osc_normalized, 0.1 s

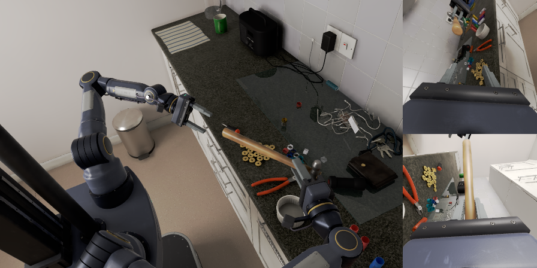R 611 -197 209, 18 98 0, 0 0 100, 24. L 466 135 166, 56 -77 -29, -53 -7 -85, 60. Camera 307 -559 844, 13 68 -72, 92 -35 -17

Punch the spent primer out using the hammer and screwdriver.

[0.000, 0.000, 0.000, 0.000, 0.000, 0.000, 1.00, -0.025, -0.058, 0.041, 0.016, -0.112, -0.041, -0.10]
